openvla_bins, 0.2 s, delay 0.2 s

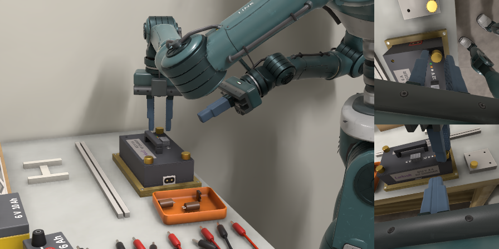R 39 -19 1232, -83 52 -18, -38 -30 87, 0. L -60 0 1220, -2 95 32, 100 3 -1, 26. Base. Camera 451, 3 -95 -30

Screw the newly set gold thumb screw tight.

128 128 128 128 128 128 0 128 128 128 128 127 128 24 128 128 128
